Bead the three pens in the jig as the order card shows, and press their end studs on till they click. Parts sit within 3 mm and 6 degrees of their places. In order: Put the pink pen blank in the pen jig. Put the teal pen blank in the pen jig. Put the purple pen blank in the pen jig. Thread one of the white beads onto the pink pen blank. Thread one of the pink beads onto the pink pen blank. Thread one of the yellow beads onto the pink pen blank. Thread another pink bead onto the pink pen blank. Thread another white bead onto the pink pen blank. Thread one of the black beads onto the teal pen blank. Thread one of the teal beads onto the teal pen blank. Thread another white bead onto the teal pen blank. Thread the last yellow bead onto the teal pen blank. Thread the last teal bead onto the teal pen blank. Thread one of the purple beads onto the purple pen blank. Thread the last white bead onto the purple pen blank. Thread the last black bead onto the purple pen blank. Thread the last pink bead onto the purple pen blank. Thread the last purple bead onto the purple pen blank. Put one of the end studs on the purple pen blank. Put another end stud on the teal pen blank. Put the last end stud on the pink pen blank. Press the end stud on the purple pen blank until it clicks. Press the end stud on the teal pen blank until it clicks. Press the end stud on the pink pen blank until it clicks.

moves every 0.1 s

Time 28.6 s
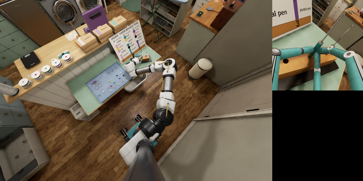C570 R514719435543543580588499453003t500484698i504501700m497501700e564652352

R500508499e496501501
Rt500511497i481490491m519490491
hold
R500498498
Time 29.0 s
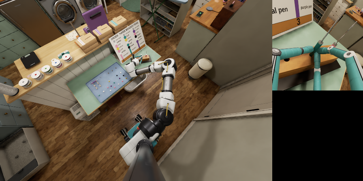C570 R514721435543543580588499453004t500483698i504501700m497501700e563652352

hold
Rt500493500i503503500m496504500
Rt500494500
Rt500494499
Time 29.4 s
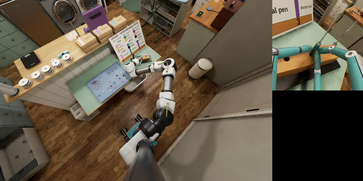C570 R514721435543543580588499453012t500478698i506504700m493504699e563652352

Rt500495500
Rt500497501
hold
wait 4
R498496494
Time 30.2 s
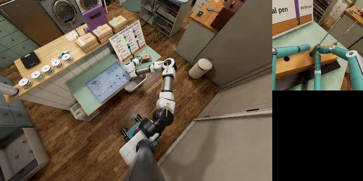C570 R514721435543543580588499453016t500474699i507504700m493505700e563652352

R495493487t500499501
R490488479
R484484473
R474484468497501502500
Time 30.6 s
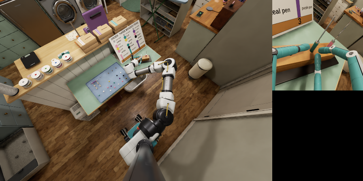C570 R511718429543543580588499453017t500473700i507504700m493505700e563651353

R464486465493501505500
R454490467489502508500
R448494469486503511500e467492505
R445497471485504512500e465491504
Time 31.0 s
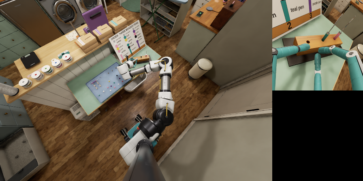C570 R496715416540555573587501451017t500473700i507504700m493505700e554649354

R444498472484504513500e465492503
R445498472484504513500e465495502
R445498473484504513500e466497501
R445498473484503513500e467498500
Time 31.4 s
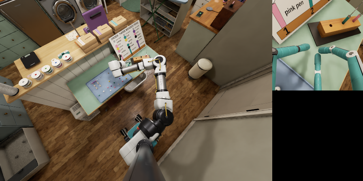C570 R476716405533574558584504446017t500473700i507504700m493505700e542646355

R445499473484503513500e467499499
R445499472484503513500e469500498
R445499473484503513500e469501497
R445499473484503513500e470503496
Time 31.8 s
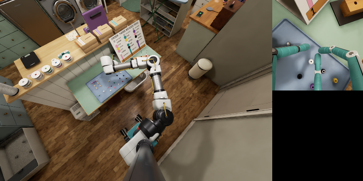C570 R457717396524587542581506442017t500473700i507504700m493505700e530645354

R446500473484504513500e470504495
R446500473484504514500
R446500473484503513500
R446501474484503513500
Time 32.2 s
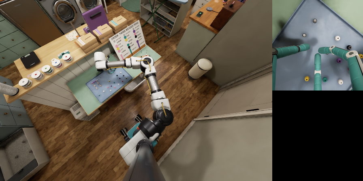C570 R437719385511597522577506437017t500473700i507504700m493505700e518647352

R446501473484503513500
R446501473484504514500e470510491
R446501473484504514500e469510490
R447501474484504513500e469511487
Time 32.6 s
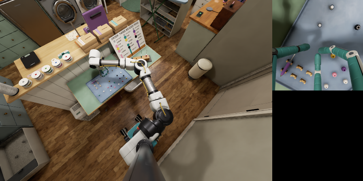C570 R416720374495600501574504433017t500473700i507504700m493505700e507650348

R447503474485503513500e468513486
R448502474486503513500
R452502475486503512500
R462501481489503510500
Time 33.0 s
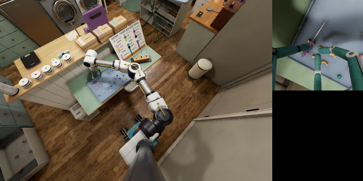C570 R393721362478595480570501429017t500473700i507504700m493505700e495655343

R474501486492502507500
R487500492
R495499495
hold
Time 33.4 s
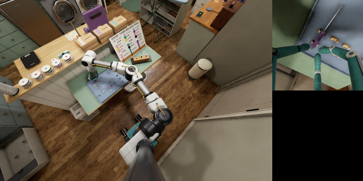C570 R386721358472592473569500427017t500473700i507504700m493505700e491657340

hold
hold
R501499499
hold
hold
R501499499
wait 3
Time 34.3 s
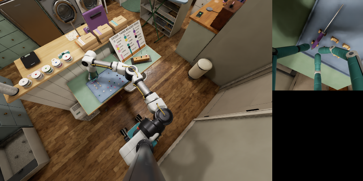C570 R386721358472592473569500427017t500473700i507504700m493505700e492657340

R501507498
R501515497
R501523497
R500524498e499511497
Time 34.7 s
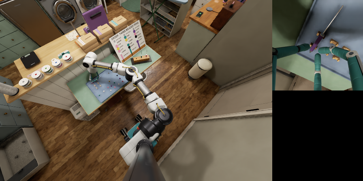C569 R386725358472592473569500427017t500473700i507504700m493505700e492660340

R500520499
R499514500
R499507499
hold
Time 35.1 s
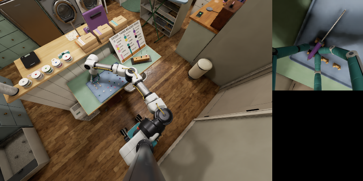C570 R386733358472592473569500427017t500473700i507504700m493505700e491662339

hold
R501498499
hold
hold
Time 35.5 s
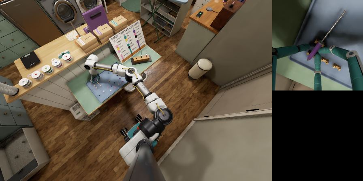C570 R386733358472592473569500427017t500473700i507504700m493505700e491662339

hold
R500498498
hold
hold
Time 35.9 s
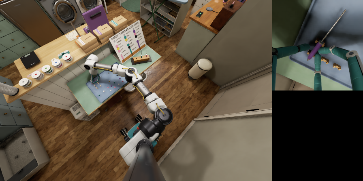C570 R386733358472592473569500427017t500473700i507504700m493505700e491662339

hold
Rt500506500i495497500m504497500
hold
Rt500506500m504497500
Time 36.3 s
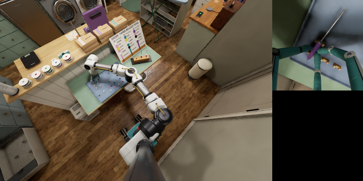C570 R386733358472592473569500427009t500478700i505502700m494503700e491662339

Rt500506499m504498499
Rt500506499
Rt500502500i497499499m503499499
Rt500508498i488493495m512494495
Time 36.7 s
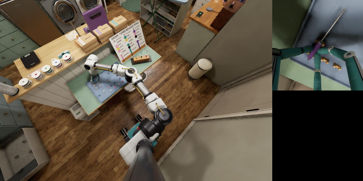C570 R386733358472592473569500427007t500481700i505503701m495503700e491662339

Rt500515495i479488490m520489490
Rt500520492i473485485m526486486
Ri474486486
Ri474485486m525486487
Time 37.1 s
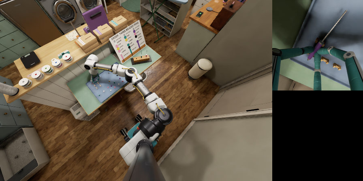C570 R386733358472592473569500427003t500485698i504502700m496502699e491662339

R500497498t500517494
R501490498
R502481499
R508473502502500499500t500511497i481489491m518490492
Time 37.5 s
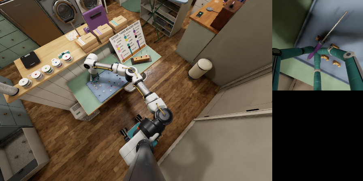C570 R386729358472592474569500427003t500484698i504502700m496501699e491661340

R515470505504499498500
R528474511508498495500
R541480517512496492500t500512496m519490491e526482514
R549486521515495490500e530482515
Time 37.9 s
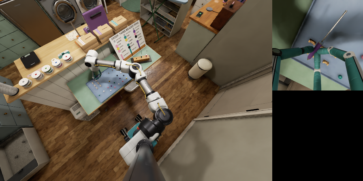C570 R398721364479596484571504430004t500484699i504502700m496501700e499655344

R552487523516495489500t500513496i480488490m520489491e531483514
R553489522516495488500t500515495i477487488m522488489e531486512
R553489523516495489500t500517494i475486487m525487488e531487511
R553488523516495489500t500518494i474485486m525486487
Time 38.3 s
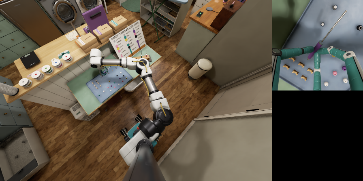C570 R415717373491600501576508435003t500484699i504502700m496501700e512649350

R553489523516495489500
R552489522516495489500
R552490522516495488500
R553490522517495488500e532491505
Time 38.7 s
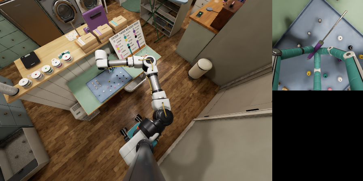C570 R435714384503598521581510442003t500484699i504502700m496501699e524646353

R553490522517495489500e534491504
R553491523516495489500
R553490523516496489500
R553491523516496489500
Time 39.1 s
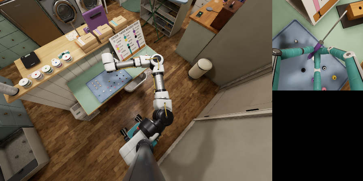C570 R458710396515588544586511450003t500484699i504502700m496501699e537643355

R553491523516495489500
R554491523516495489500t500515495i477487488m522488489
R554492523516495488500t500513496i480489490m520490491
R552494525517495488500t500512496m518490491e537503496
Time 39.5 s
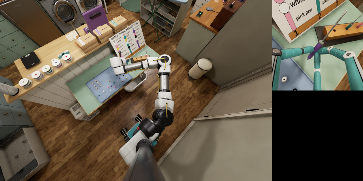C570 R478706407522575562590508458003t500484699i504502700m496501700e551644354

R549497528517495489500t500513496m520490491
R544501531517495489500t500512496m519490491
R539506534516496489500
R531511536516496490500
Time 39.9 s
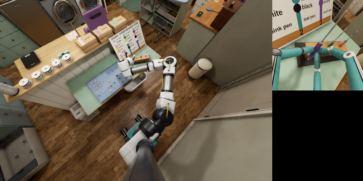C570 R492706419527559576593504464004t500484699i504502700m496501700e562647353

R525513536515496491500
R518512529512496492500t500513496m520490491
R511509521508497495500m519490491
R505505511505498497500
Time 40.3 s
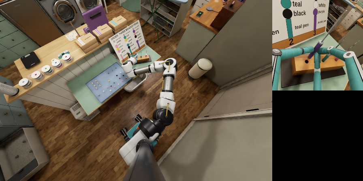C570 R499710432528543586595500469004t500484699i504502700m496501700e565651352

Rt500512496
hold
hold
R500504497499500500500
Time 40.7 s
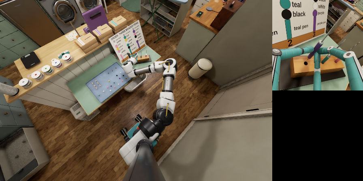C570 R500711432528542586595500469004t500484699i504502700m496501700e565652352

R500510497
R500513497
R500512498499500500500
R500511498e496501501
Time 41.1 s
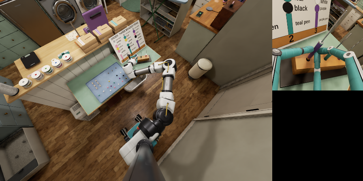C570 R500715432528543586595499469004t500484699i504502700m496501700e564653352

R500511498
R500512498
R500512498
R500508498
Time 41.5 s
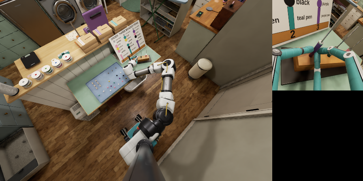C570 R500721432528543586595499469004t500484699i504502700m496501700e563654353

hold
R500499499
hold
hold
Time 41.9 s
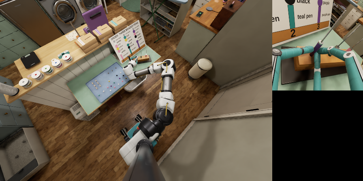C570 R500721432528543586595499469004t500484699i504502700m496501700e562655353

Rt500493500i504502499m496503500
Rt500494499
hold
Rt500493500
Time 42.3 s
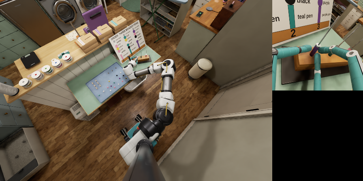C570 R500721432528544586595499469013t500478698i507503699m493504699e562655353

Rt500495501
hold
Rt500500501
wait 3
R499495493t500506500i510507500m489506500
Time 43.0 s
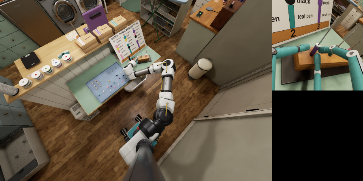C570 R500721432528544586595499469017t500474699i508504699m492504700e563655353

R497492486t500500501i515510500m485509500
R493487476t500496500i516510500m484510500
R490485470500501500500
R486486469500504502500
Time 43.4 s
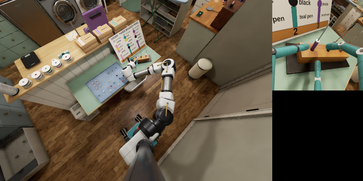C570 R498718425528544586595499469044t500471699i524514699m476514700e563654353

R483489473499508505500t500499500
R483494480498513509500
R484497486498516511500
R485499489498518512500
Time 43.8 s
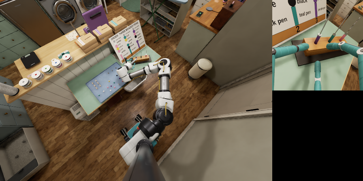C570 R493716417535548580590508457046t500471699i525515699m474515700e555654354

R484500490497518513500
R484500491497518513500
R484500491497518513500
R484501491497518513500e476501501
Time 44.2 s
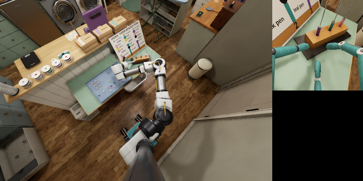C570 R487717413544559568573520435046t500471699i525515699m474515700e545655355

R485501491497518513500e476495501
R485501492498518513500e478487500
R485500492498518513500e476481500
R485500492498518513500e479477498
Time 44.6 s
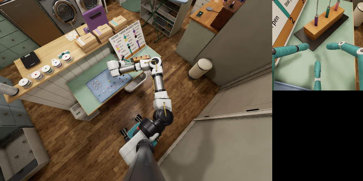C570 R482719409548568555552528419046t500471699i525515699m474515700e537651355

R486499491497518513500e483483498
R486499491497518513500
R486501491497518513500
R486501492497518513500
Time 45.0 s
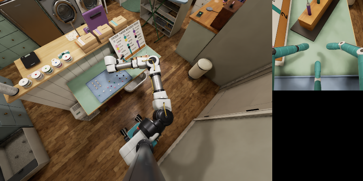C570 R477720405547578541527531409046t500471699i525515699m474515700e532647354

R487501492497518513500
R487500492498518513500
R487501492498518513500
R487501491498518513500
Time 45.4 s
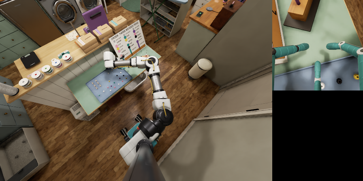C570 R472722402542587528500531405046t500471699i525515699m474515700e530648354

R487501491497518513500
R488501491497518513500
R488501491497518513500
R488501491498518513500e504502501
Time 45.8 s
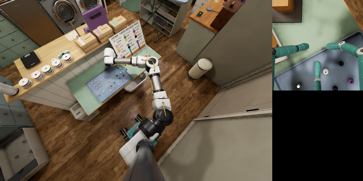C570 R467723398532594516473525407046t500471699i525515699m474515700e530650354

R488501491498517513500e506501501
R487501491498517513500
R488501491497518513500
R488502491497518513500
